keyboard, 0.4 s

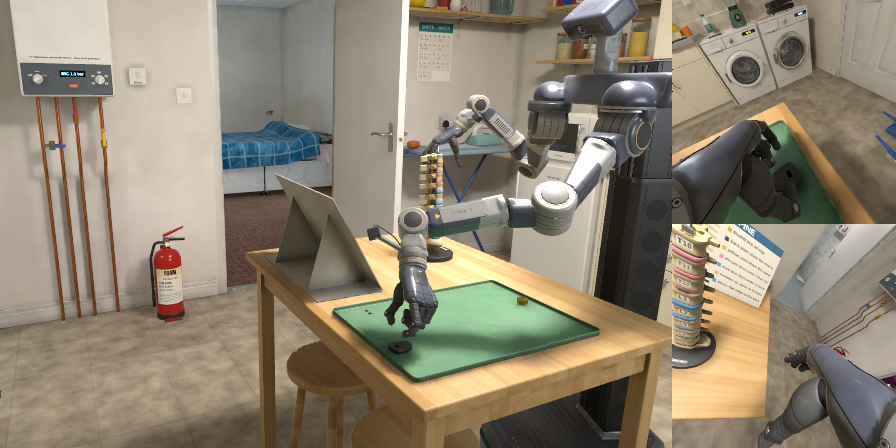R 381 270 1938, 0 100 0, -100 0 -5, 96, tips 15 -12 123, 21 106 124, 4 106 125, -13 107 122, -28 104 102. L 130 490 1040, -34 93 -13, -35 0 94, 31, tips 15 -15 108, 16 -79 108, 7 -43 74, -10 -40 66, -21 -39 59. Base. Camera 1275, 0 25 97, 100 -1 0

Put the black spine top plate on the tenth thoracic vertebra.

L> f34 w1 e1
